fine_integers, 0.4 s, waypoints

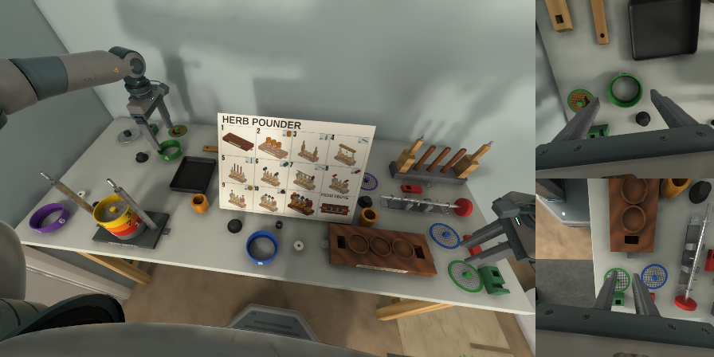R 373 -447 104, 1 1 -100, 99 -12 0, 31. L 680 477 91, 0 0 -100, -100 -4 0, 106. Base. Head 8 52. Camera 129 10 622, 61 9 -79, 14 -99 0
37304,-44715,10405,-23504,-20819,-129,3098,68000,47728,9109,-22631,21739,-19,10578,0,0,0,1413,9078

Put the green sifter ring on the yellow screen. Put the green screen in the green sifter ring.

34985,-49337,8939,-23591,-20795,-22,3098,68003,47707,9105,-22633,21742,-19,10578,-2,2,-4,1411,9074
